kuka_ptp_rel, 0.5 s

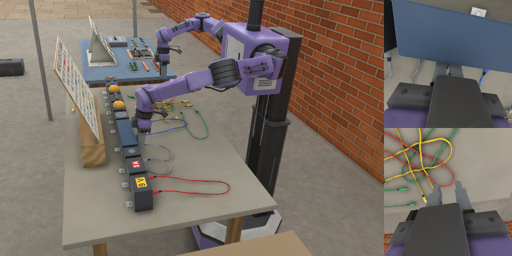R joints 136 87 39 129 -60 -102 71, 380 -339 946, 1 0 -100, 3 -100 0, 30. L joints 99 32 56 83 -67 -67 69, 583 186 845, 14 1 -99, 2 -100 0, 11. Torso joints 763. Base. Camera 744 1380 1569, -27 -84 -47, -96 28 5

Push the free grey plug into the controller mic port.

R: PTP_REL {A1 -0.96, A2 4.93, A3 -1.59, A4 2.72, A5 -4.25, A6 -0.63, A7 14.43}
L: PTP_REL {A1 -0.36, A2 -0.42, A3 0.16, A4 -1.10, A5 0.42, A6 -0.05, A7 -0.70}
L: GRIP(0.0)
